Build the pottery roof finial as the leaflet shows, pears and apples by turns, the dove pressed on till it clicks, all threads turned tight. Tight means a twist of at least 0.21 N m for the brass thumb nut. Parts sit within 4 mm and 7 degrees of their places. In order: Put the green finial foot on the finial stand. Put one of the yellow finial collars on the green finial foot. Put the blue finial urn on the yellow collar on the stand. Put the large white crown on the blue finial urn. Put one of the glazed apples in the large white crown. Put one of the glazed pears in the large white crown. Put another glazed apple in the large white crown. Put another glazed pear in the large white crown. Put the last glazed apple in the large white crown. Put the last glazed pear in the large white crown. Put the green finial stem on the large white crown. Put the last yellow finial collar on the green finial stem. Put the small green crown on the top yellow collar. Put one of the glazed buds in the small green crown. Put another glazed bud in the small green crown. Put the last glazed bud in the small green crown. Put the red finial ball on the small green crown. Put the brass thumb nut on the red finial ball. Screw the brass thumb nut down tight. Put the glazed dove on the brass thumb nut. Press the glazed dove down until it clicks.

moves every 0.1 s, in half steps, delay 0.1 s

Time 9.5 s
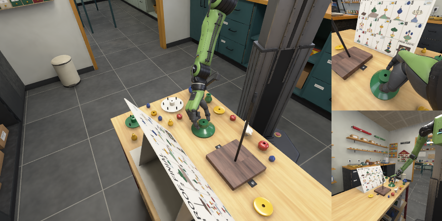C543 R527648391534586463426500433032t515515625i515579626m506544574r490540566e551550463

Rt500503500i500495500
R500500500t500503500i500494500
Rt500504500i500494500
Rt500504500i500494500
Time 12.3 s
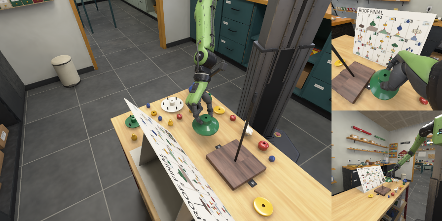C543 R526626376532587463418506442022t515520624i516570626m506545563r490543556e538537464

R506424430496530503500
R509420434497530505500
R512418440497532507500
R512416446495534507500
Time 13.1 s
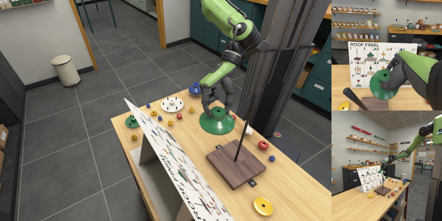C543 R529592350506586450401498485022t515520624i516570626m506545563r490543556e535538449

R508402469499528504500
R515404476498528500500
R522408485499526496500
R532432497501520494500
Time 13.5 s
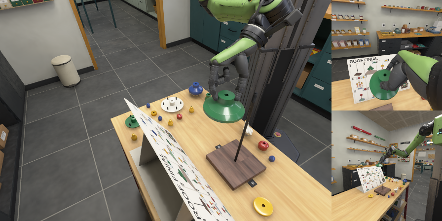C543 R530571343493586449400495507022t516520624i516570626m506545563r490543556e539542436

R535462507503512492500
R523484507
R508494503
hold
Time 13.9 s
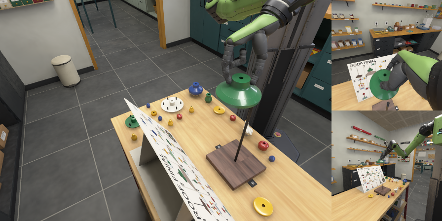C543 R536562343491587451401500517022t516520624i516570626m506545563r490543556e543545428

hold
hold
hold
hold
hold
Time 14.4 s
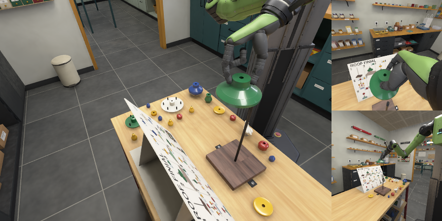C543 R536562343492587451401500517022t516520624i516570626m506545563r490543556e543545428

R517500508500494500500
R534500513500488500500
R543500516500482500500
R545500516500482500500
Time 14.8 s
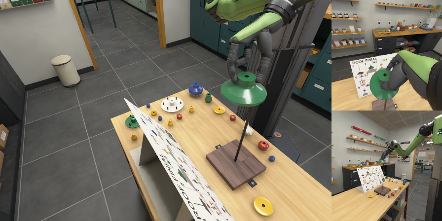C543 R541562344495587450401500511022t516520624i516570626m506545563r490543556e543546430

R540502512500484498500
R532504510500486498500
R521508507500488500500
R513510504500492500500
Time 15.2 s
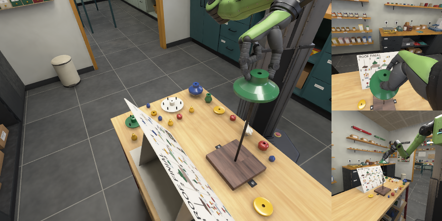C543 R548563347501587450400501499022t516520624i516570626m506545563r490543556e544547434

R506512501500494500500
R502514500500496500500
R500516500500496500500
R500514500500496500500
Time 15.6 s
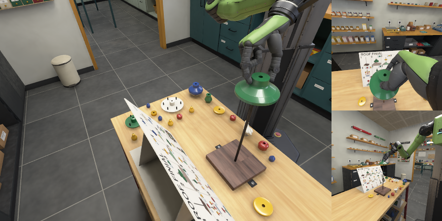C543 R549566347503587450400501495022t516520624i516570626m506545563r490543556e544547437

R502508500
hold
hold
hold
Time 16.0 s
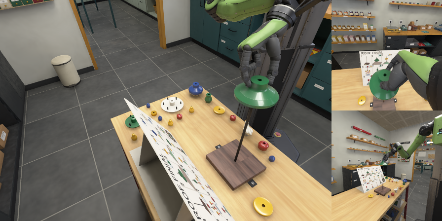C543 R549567347504587450400501493022t516520624i516570626m506545563r490543556e544547438

hold
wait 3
R502524500500490500500
R500550500500482500500
R498570500500476500500
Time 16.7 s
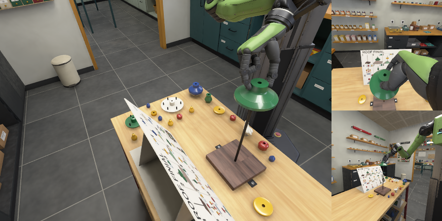C543 R550571347506587451401501488022t516521624i516570626m506545563r490543556e544547439

R498580500500470500500
R498588500500468500500
R500588500500468500500
R500590500500470500500
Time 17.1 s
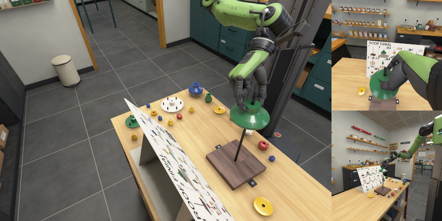C543 R549588347517587454405501468022t516521624i516570626m506545563r490543556e543546448

R500592500498472500500
R500594502500476498500
R498594500500482500500
R500594498500486500500
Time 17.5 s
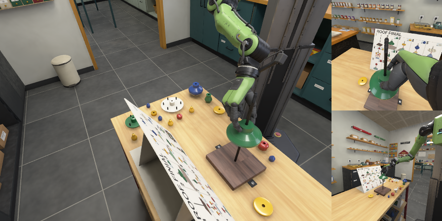C543 R549608347525587457413501450022t516521624i516570626m506545563r490543556e549550452

R500592500500488500500
R500592500500490500500
R500592500500492500500
R500582500500494500500
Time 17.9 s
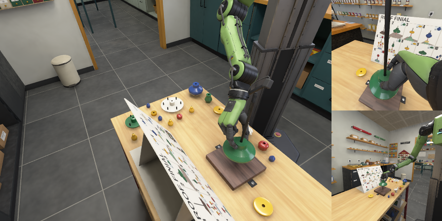C543 R549628347529587460418501443022t516521624i516570626m506545563r490543556e558557450

R500568500500496500500
R502548500
R502528500
R500512500500500500500
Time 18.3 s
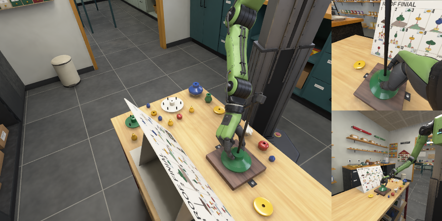C543 R549642347530587460419501441022t516521624i516570626m506545563r490543556e565561443

hold
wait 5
R500502500
hold
hold
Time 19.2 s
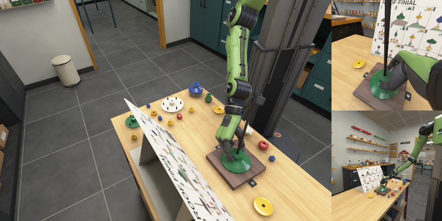C543 R549643347530587460419501441022t516520624i516570625m506545563r490543556e565562442

Rt502517497i501483496
Rt501506499i500494499
Rt500499500i500501500
Rt500498500i501502500
Rt500497500i500503500
Rt500496500i500504500
Rt500489500i500513500m500499505r500498504
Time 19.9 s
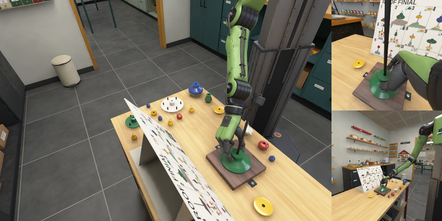C543 R549643347530587460419501441027t516517624i516573626m506545563r490543556e566562442

Rt500488500i500515500m500499506r500497506
Rm500500506r500497507
Rt499495500m500500506r500499506
Ri499501500m500500505
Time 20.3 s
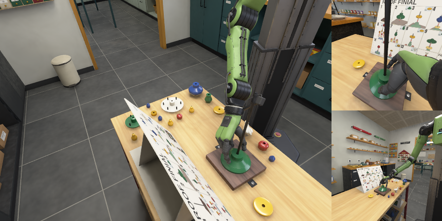C543 R549643347530587460419501441046t516506624i516588626m506544569r490540562e566562442

Rm500499504
Rr500500501
Rt500501500m500500501r500500501
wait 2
R500496502
R493480509500502500500
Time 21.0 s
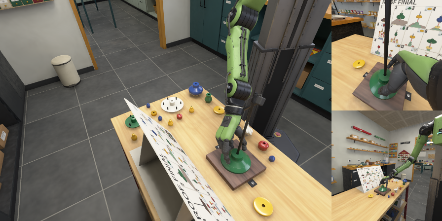C543 R549643347530587460419501441047t515505624i515589626m506544574r490540566e566562442

R487462520
R493448535500502498500
R507444548501502496500
R534448554503500492500
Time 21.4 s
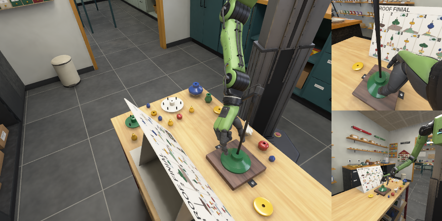C543 R547634352530587460419502442046t515505624i515589626m506544574r490540566e560559449

R564456551503498490500
R584466522500496488500
R591472485497496490500
R586482449
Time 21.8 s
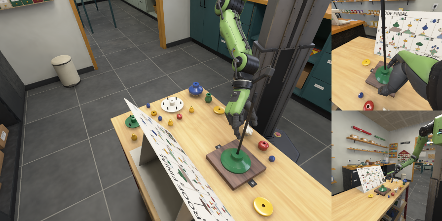C543 R561625359537584461420508441046t515505624i515589626m506544574r490540566e558555461

R572490427497498496500
R556498411500498500500
R537502404500498502500
R506506402501500504500
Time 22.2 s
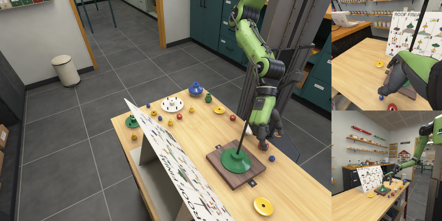C543 R575623343539584461421509440046t515505625i515589626m506544574r490540566e571563451

R477512410499502506500
R460512433497502507500
R456508460497502507500
R469502484
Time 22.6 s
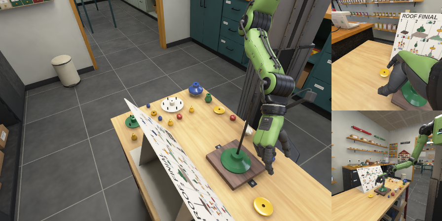C543 R570626326535585460420505440046t515505624i515589626m506544574r490540566e575565433

hold
R496498501500502500500
hold
hold
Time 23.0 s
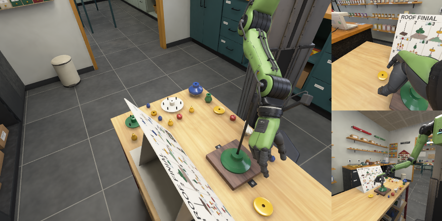C543 R568626325534585459420504441046t515505625i515589626m506544574r490540566e574564431

R500510500e500508500
R500524500e500524500
R500538500e500538500
R500548500e502544498
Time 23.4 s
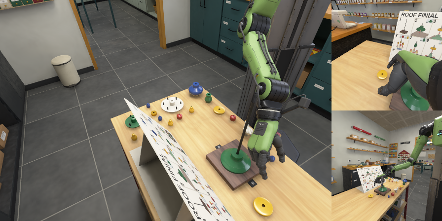C543 R567629325534585459420504441046t515505625i515589626m506544574r490540566e574567430

R500554500e504544497
R502548500e502544498
R502546500e500544500
R500542502e500544500
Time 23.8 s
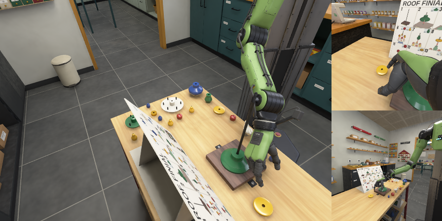C543 R567640325534585459420504441046t515505625i515589626m506544574r490540566e574576430

R500542502e500542500
R500540500e500540500
R500534500e498540502
R500518500e497530505
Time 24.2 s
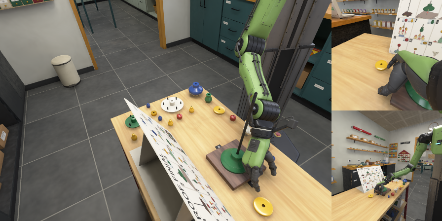C543 R567649325534585460420504441046t515505625i515589626m506544574r490540566e574585430

hold
hold
hold
hold
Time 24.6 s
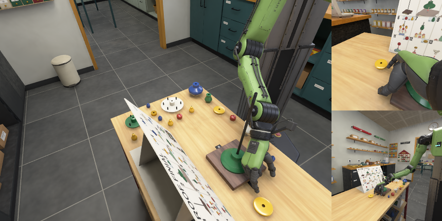C543 R567650325534585459419504441046t515505625i515589626m506544574r490540566e574589431

R502498498
R501484490502500502500
R497470478503502504500
R483462466503504504500
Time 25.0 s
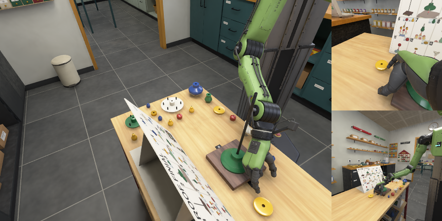C543 R567648324533585460419504441046t515505624i515589626m506544574r490540566e574589430

R470462460501504506500
R465468467499504506500
R467480482499502504500
R479492495498502502500
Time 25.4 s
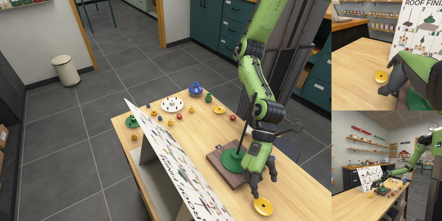C543 R561641316529587459418501443046t515505625i515589626m506544574r490540566e572587424

hold
hold
hold
hold
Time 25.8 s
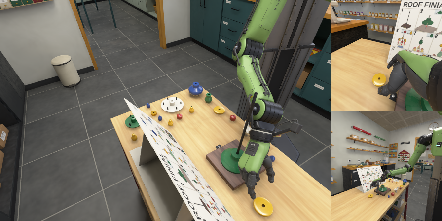C543 R559641316528586459417500444046t515505625i515589626m506544574r490540566e570586423

hold
hold
R499516490500498500500
R497534480
R500546474500496500500
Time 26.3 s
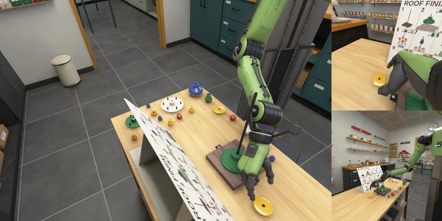C543 R559643315529586459418500443046t515505624i515589626m506544574r490540566e571586422

R502548473500494500500
R505540479
R506530485500496500500
R505522491
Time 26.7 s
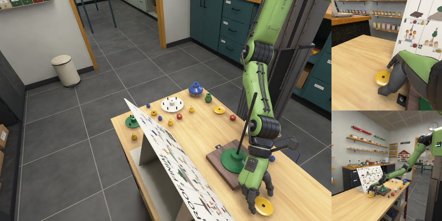C543 R560652310530586460419500441046t515505625i515589626m506544574r490540566e575585413

R503516493500498500500
R501508496
hold
R500504500
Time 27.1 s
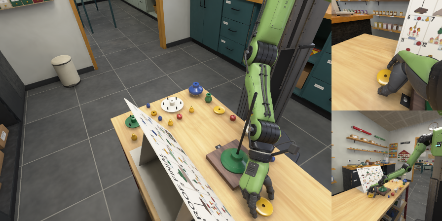C543 R561655308530586460420500440047t515505624i515589626m506544574r490540566e577584410

hold
Rt500504500i501498500
R498504500i501497500
Ri500497500
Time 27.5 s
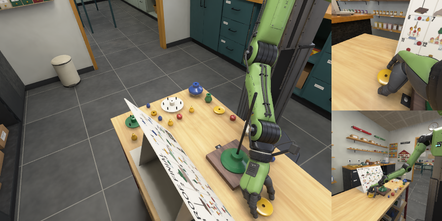C543 R561655308530586460420500440045t515506624i515588626m506544574r490540566e577584409

Rt499505500i499496500
R494504501
Ri500496500
Rt499504500i500496500
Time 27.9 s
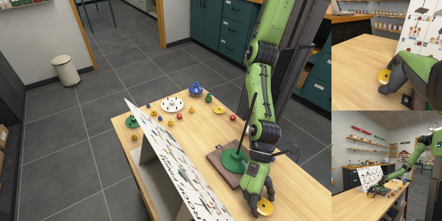C543 R561655308530586460420500440041t516508624i515585626m506544574r490540566e577584409

Rt499504500i500496500
Rt499504500i500496500
Rt499504500i500496500
Rt499504500i500496500
Rt499504500i500495500
Rt499504500i500495500
Rt499504500i500495500
Rt499500500i500499500
Rt499504499i500495499r500500499
Rt499509499i500491499m500500497r500500497
Rt499511499i500490498
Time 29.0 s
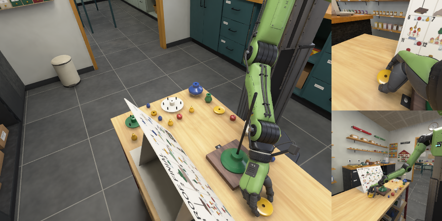C543 R561655308530586460420500440033t516513624i516578626m506544574r490540565e577584409

Rt499511499i500489499m500500497r500500497
Rm500500497r500500497
Rt499511499i501490499m500500497
Rm500500497r500500497
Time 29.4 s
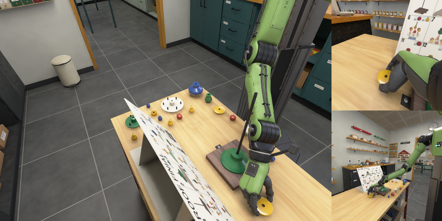C543 R561655308530586459420500440032t516514624i515577626m506544570r490541561e577584409

R501502504
R501486504m500500497r500501497
R502464502502502500500
R510440497
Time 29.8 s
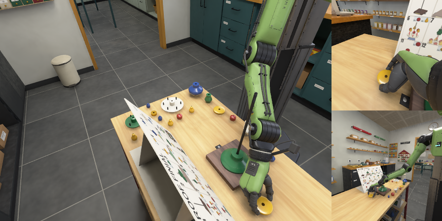C543 R561653309530587460420500440032t515514624i515577626m506544566r490541558e576585410

R521426493t501511499m500500497r500501498
R533416489500498500500
R538410484
R542408484500498500500m500501499r500501499
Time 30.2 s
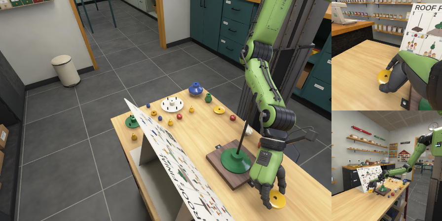C543 R566636307530587460420500440032t515514624i515577626m506544563r490542556e575586415

R542406486500498500500
R541406488500496500500
R541404490
R539404492500496500500
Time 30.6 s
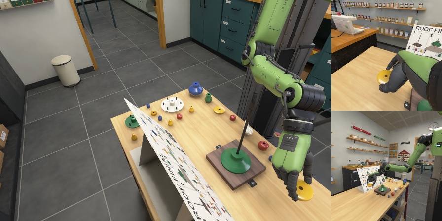C543 R574616304530587461421500439032t515514624i515577626m506545562r490543555e576585413

R538404495
R538404495500496500500
R536410497500496500500
R528426498
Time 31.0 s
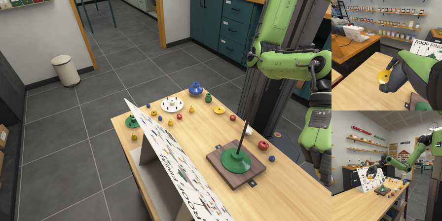C543 R581596303531587461422500437032t515514624i515577626m506545562r490543555e579584407

R522444499500498500500
R512470500
Rt502511499
R502500500500500500500
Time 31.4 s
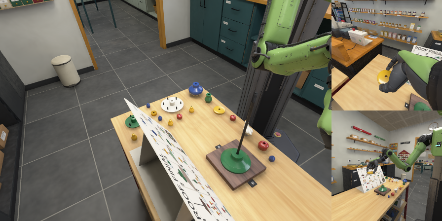C543 R585586303532587462423500436032t515514624i515577626m506545562r490543555e581582402

hold
hold
hold
B500500496
B500500484
